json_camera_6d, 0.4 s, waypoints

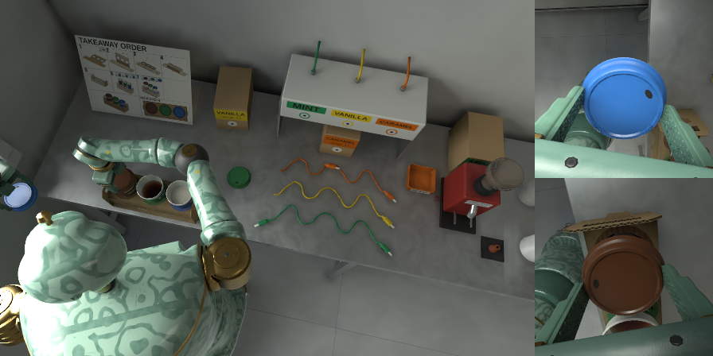R -497 0 1202, -2 37 93, 12 -92 37, 79. L -738 49 1062, -2 37 93, 46 -82 34, 82. Base. Camera 1277, 1 -37 -93
{"right": {"position": [-0.497, 0.000, 1.202], "rotation": [-0.993, -0.117, 0.024, 0.118, -0.923, 0.367], "gripper": 0.079}, "left": {"position": [-0.738, 0.049, 1.062], "rotation": [-0.888, -0.433, 0.155, 0.459, -0.820, 0.342], "gripper": 0.082}, "base": [0.000, 0.000, 0.000]}

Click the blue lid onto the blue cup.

{"right": {"position": [-0.497, -0.002, 1.199], "rotation": [-0.993, -0.117, 0.025, 0.118, -0.923, 0.367], "gripper": 0.078}, "left": {"position": [-0.739, 0.048, 1.062], "rotation": [-0.888, -0.432, 0.156, 0.459, -0.820, 0.342], "gripper": 0.079}, "base": [0.000, 0.000, 0.000]}
